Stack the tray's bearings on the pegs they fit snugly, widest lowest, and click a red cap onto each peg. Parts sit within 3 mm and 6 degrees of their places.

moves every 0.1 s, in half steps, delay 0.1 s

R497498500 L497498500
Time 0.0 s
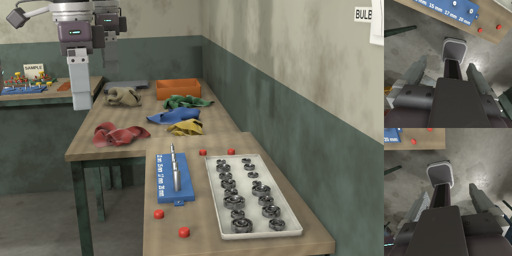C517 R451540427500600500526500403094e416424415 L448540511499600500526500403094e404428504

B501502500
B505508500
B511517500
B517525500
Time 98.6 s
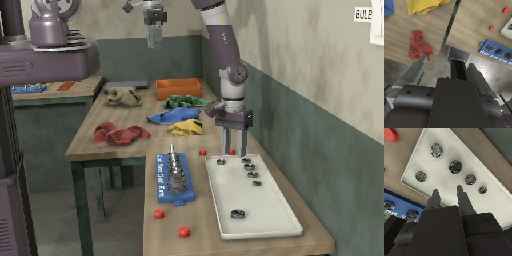C517 R527607536499600500578500437041e497485527 L466540626500600500526500404094e425429606

R552528518
R528514511
R507504502
hold
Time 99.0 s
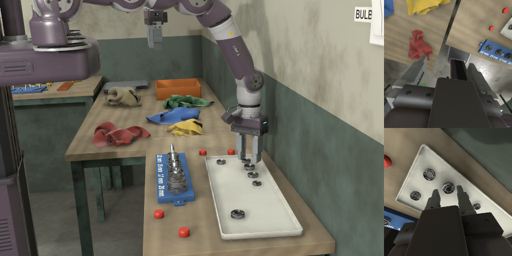C517 R536612540499600500578500437041e498497527 L466540626500600500526500404094e425429606

hold
hold
hold
hold
R499500498
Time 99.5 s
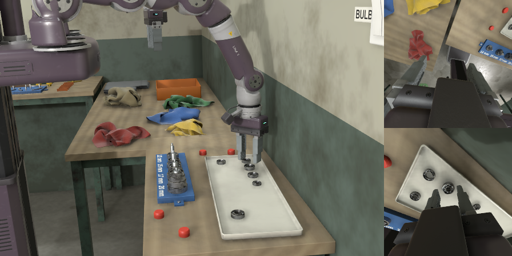C517 R537612540500600500578500437041e498498527 L466540626500600500526500404094e425429606

hold
hold
hold
R499512498
R497524497
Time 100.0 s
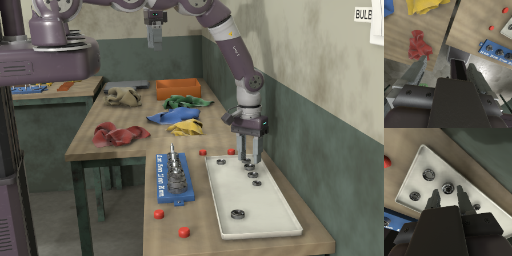C517 R537612540500600500578500437041e498498527 L466540626500600500526500404094e425429606

R497524497
R499518498
hold
hold
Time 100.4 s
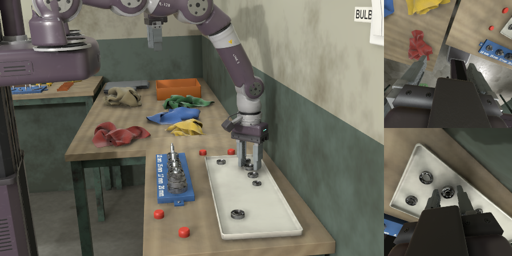C517 R537618539500600500578500437041e498503527 L466540626500600500526500404094e425429606

hold
hold
R497498500500500500478
hold
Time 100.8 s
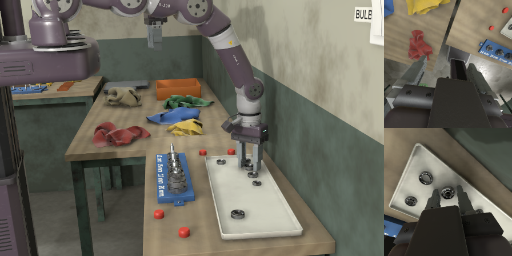C517 R536618539500600500578500437040e498503527 L466540626500600500526500404094e425429606

hold
hold
R497496500
R490478503
R477460507
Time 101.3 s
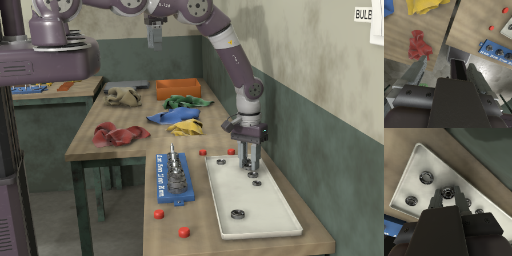C517 R536617539500600500578500437030e498503527 L466540626500600500526500404094e425429606

R451456516
R427458526
R417462532
R414468532
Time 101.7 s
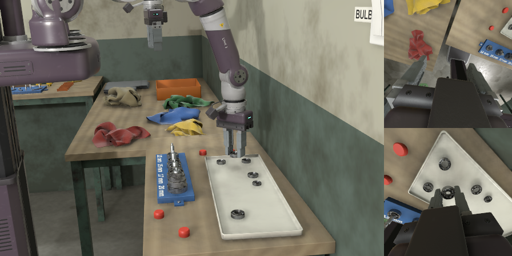C517 R524608544501600500578499437030e496490532 L466540626500600500526500404094e425429606

R413474530
R413478530
R411482531
R410486533
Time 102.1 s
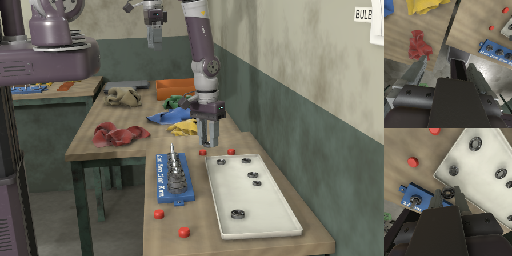C517 R505603551501600500578499437030e489479540 L466540626500600500526500404094e425429606

R410490533
R411494531
R423502527
R439506521
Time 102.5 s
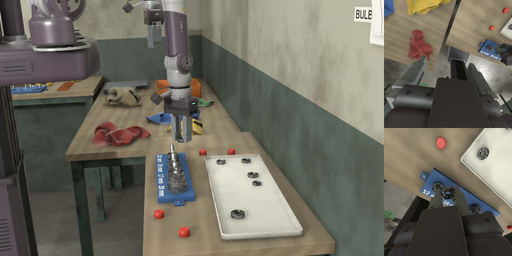C517 R486601559500600500578500437030e479475551 L466540626500600500526500404094e425429606

R467504510
hold
hold
hold
